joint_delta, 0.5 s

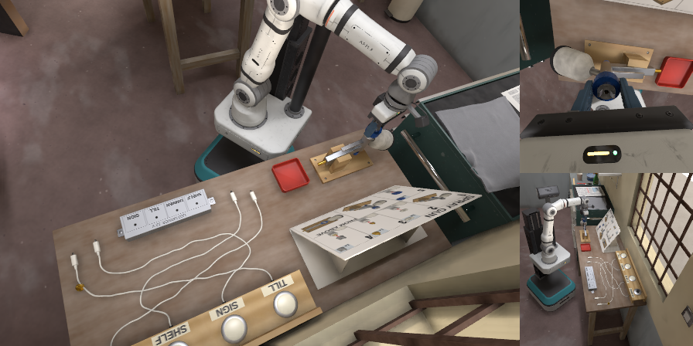R joints -85 5 92 0 82 -163, 102 445 195, 1 1 -100, 92 -38 0, 42. Torso joints 281. Base. Camera 771 348 902, -43 -14 -89, -52 84 12

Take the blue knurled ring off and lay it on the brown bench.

R502504428500569500490 B500500500
